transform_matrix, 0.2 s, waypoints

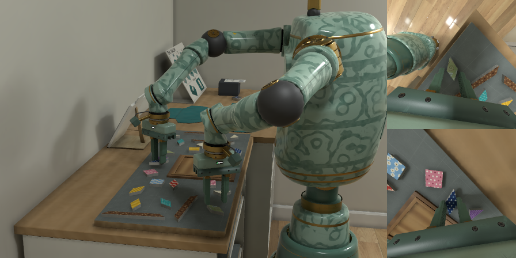R 519 6 52, 1 0 -100, 82 -57 1, 25. L 303 309 56, 0 -1 -100, 91 42 0, 35. Base. Camera 179 1568 594, 14 -95 -27, -99 -15 1
right matrix: 0.572 0.820 0.010 0.519 0.820 -0.572 0.004 0.006 0.009 0.006 -1.000 0.052; gripper: 0.025
left matrix: -0.419 0.908 0.000 0.303 0.908 0.419 -0.007 0.309 -0.006 -0.003 -1.000 0.056; gripper: 0.035
base: 0.000 0.000 0.000

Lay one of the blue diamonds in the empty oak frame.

right matrix: 0.914 0.406 0.005 0.456 0.406 -0.914 0.005 -0.011 0.006 -0.003 -1.000 0.069; gripper: 0.021
left matrix: -0.418 0.908 0.000 0.303 0.908 0.418 -0.006 0.309 -0.006 -0.003 -1.000 0.056
